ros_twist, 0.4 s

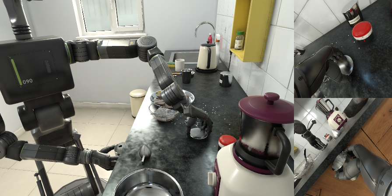R 364 220 854, 3 100 -9, 100 -3 0, 68, tips 15 5 125, 21 88 126, 4 89 125, -12 89 122, -28 89 109. L 548 490 925, 1 2 -100, -39 -92 -3, 72, tips 15 -2 124, 21 -89 125, 4 -89 125, -13 -82 121, -28 -84 109. Camera 980 -40 1410, -76 50 -42, 57 82 -6

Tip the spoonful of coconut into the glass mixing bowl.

right_twist: {linear: {x: 0.000, y: 0.000, z: 0.000}, angular: {x: 0.00, y: 0.00, z: 0.00}}
right_gripper: {position: 0.054}
right_thumb: {thumb_x: 0.000, thumb_y: 0.000, thumb_z: 0.000}
right_index: {index_x: 0.000, index_y: 0.000, index_z: 0.000}
right_middle: {middle_x: 0.000, middle_y: 0.000, middle_z: 0.000}
right_ring: {ring_x: 0.000, ring_y: 0.000, ring_z: 0.000}
right_little: {little_x: 0.000, little_y: 0.000, little_z: 0.000}
left_twist: {linear: {x: -0.020, y: -0.043, z: 0.000}, angular: {x: 0.00, y: 0.02, z: -0.16}}
left_gripper: {position: 0.057}
left_thumb: {thumb_x: 0.000, thumb_y: 0.000, thumb_z: 0.000}
left_index: {index_x: 0.000, index_y: 0.000, index_z: 0.000}
left_middle: {middle_x: 0.000, middle_y: 0.000, middle_z: 0.000}
left_ring: {ring_x: 0.000, ring_y: 0.000, ring_z: 0.000}
left_little: {little_x: 0.000, little_y: 0.000, little_z: 0.000}
